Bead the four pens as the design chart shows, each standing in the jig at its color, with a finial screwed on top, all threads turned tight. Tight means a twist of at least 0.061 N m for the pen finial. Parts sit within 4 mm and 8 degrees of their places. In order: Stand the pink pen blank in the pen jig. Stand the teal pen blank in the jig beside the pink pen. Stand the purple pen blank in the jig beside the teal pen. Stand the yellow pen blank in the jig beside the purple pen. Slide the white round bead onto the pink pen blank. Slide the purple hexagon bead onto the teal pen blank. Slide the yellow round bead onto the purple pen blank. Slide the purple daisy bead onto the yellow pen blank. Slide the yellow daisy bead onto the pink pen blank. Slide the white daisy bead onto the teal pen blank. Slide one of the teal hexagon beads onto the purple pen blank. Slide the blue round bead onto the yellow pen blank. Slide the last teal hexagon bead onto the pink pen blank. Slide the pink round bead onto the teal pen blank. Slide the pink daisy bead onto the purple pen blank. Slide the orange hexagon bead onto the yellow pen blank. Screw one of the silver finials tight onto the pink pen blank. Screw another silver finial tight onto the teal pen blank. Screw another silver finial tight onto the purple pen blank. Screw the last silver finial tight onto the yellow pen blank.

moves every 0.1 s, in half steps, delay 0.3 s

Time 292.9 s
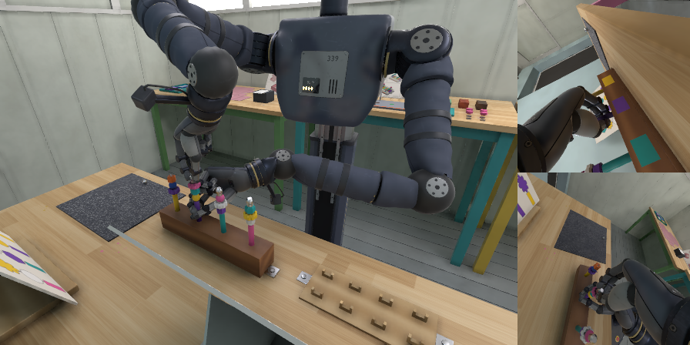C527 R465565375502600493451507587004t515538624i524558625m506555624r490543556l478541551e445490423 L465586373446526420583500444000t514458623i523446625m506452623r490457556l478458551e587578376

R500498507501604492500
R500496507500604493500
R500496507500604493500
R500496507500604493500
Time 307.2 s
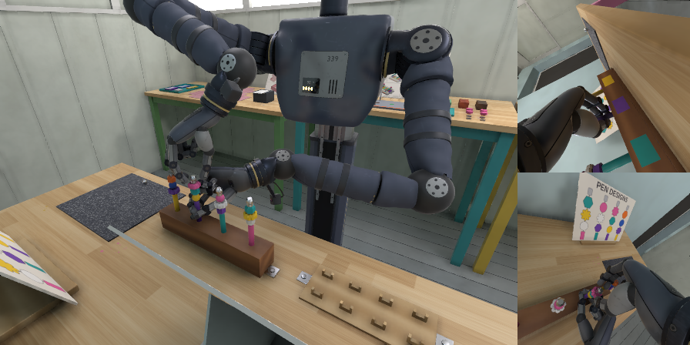C527 R465565376502600494403500475022t515529624i524565626m506565625r490540566l478539559e437485435 L464586373446526420583500444000t515459623i523446625m506452623r490457556l478458551e587578376

R499498506498398507500 Lt504468483
R499498506498404507500e469514583
R498498504496414505500
R500496503498422504500
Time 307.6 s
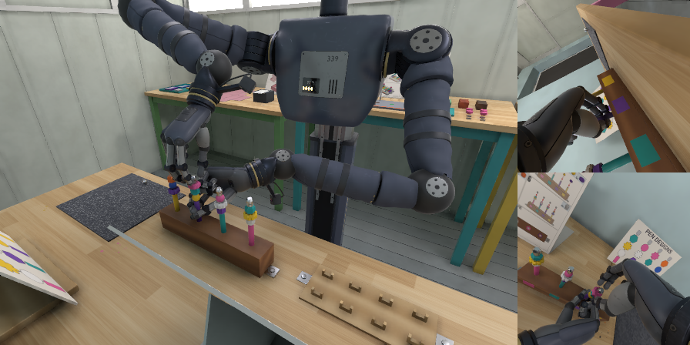C527 R465565376501600494450495414022t515529624i524565626m506565625r490540566l478539559e425487453 L464586373446526420583500444000t515459623i523447625m506452623r490457556l478458551e587578376

R498496501498434504500e493502528
R497496500497446502500e495508514
R500498500498466501500
R501496502498486501500
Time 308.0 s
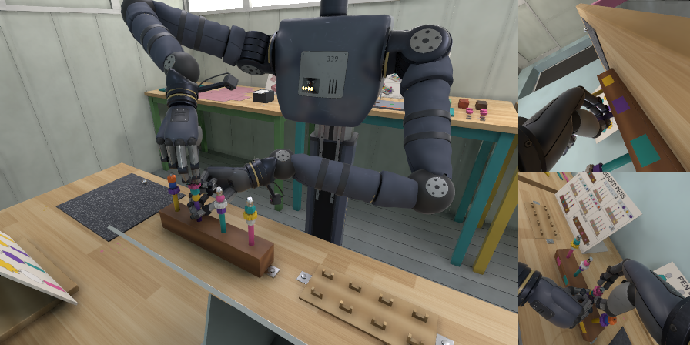C527 R465565377501600493513493401022t515529624i524565626m506565625r490540566l478539559e421488467 L464586373446526420583500444000t514459623i523446625m506452623r490457556l478458551e587578376

hold
hold
R502498503500506500500t500502500i500497500m500497500
R501498502500508497500t500504500i500494500m500495500e496510501
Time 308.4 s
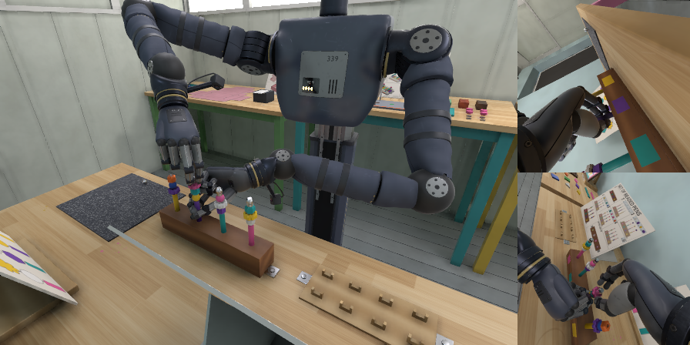C527 R464565376501600492534492406022t515529624i524565626m506565625r490540566l478539559e420489468 L464586373446526420583500444000t514459623i523447625m506452623r490457556l478458551e587578376

Rt500504500m500495500
R501498504500502500500t500504500i499494500m500495500
Rt500504500i499494500m500495500
Rt500504500i500499500m500495500
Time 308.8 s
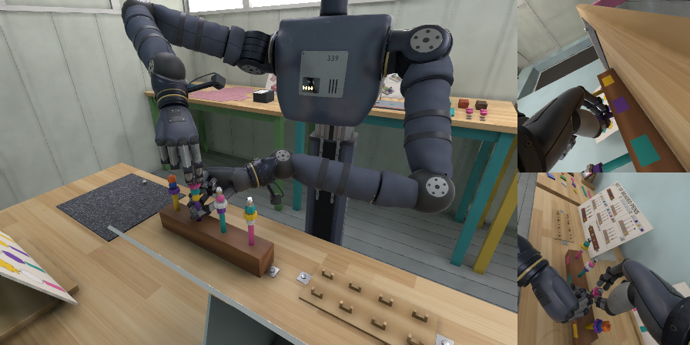C527 R464565376502600493530492405015t515531624i524561626m506562625r490540566l478539559e420490468 L464586373446526420583500444000t514459623i523447625m506452623r490457556l478458551e587578376

Rt500504500m500495500
R502498506500504500500t499500500i500496499m500499500
R502500506502524499500t500505498i499492498m500497498r500500499e492524503
R504500505500548497500t501510496i498490497m500495496r500500497l501500497e489540498
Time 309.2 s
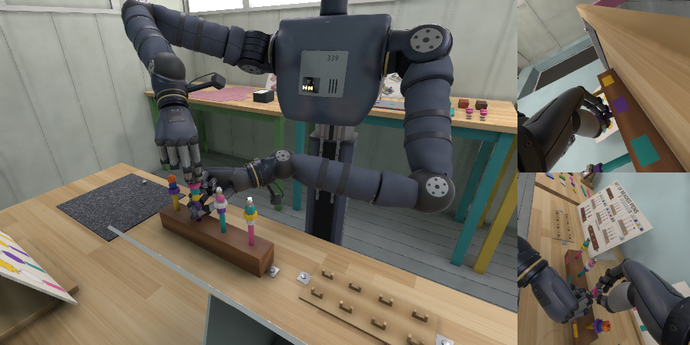C527 R464565376502600493530492405007t515535624i524558626m506557626r490540566l478539559e420491468 L464586373446526420583500444000t514459623i523447625m506452623r490457556l478458551e587578376

R502500506502570496500t502512496m500494496e488552487
R502498506501584494500t502513496i498492497m500493497r500500497e497544462
R504498505501594494500t503513496i498491497r500500497l501501498
R504498505501600494500l501501498
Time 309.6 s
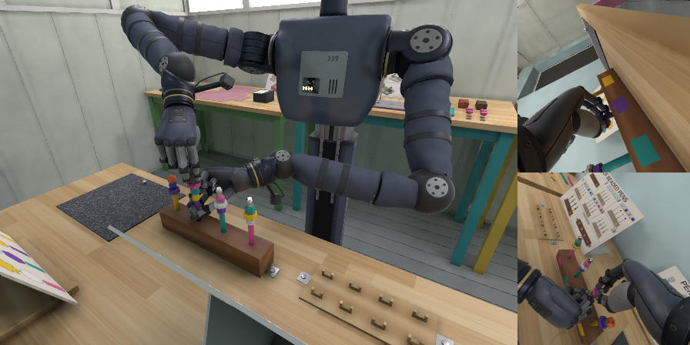C527 R464565376502600493505493400004t515537624i524556626m506556625r490540564l479539558e418495468 L464586373446526420583500444000t514459623i523447625m506452623r490457556l478458551e587578376

R502498503501602494500t502514495i497489496m499493496r500500497l500501498
R502498503502604493500m499493497l500500498e548482400
R502498503502604493500t502514495i497490496r500501497l500500498
R502498503502602493500e554486418
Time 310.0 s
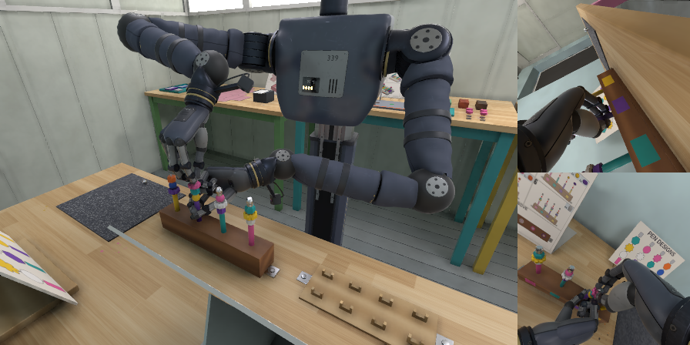C527 R465565376502600493437496422003t515538624i525556626m506555625r490540561l479540555e420500456 L464586373446526420583500444000t514459623i523447625m506452623r490457556l478458551e587578376

R502498503502602493500t503515495m500495498l500501498e562464426
R502498503504602495500r499501499e565450439
R502496503502602493500e557466450
R502496503502604493500e538490464
